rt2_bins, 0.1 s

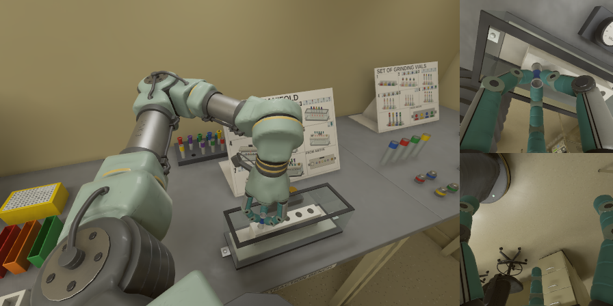R 332 -430 334, 0 0 -100, 14 -99 0, 142, tips 0 -84 145, 73 42 146, -72 42 146. L 323 252 109, 0 1 -100, 82 58 0, 10, tips 0 14 146, 11 -6 146, -11 -6 146. Base. Head 51 36. Camera 78 68 511, 50 63 -59, 78 -62 0

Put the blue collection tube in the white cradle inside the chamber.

0 128 128 128 128 128 128 0 128 128 128 128 128 128 128 128 128 128 128 125 128 128 128 255 128 128 128 128 128 128 128 128 128 128 128 128 128 128
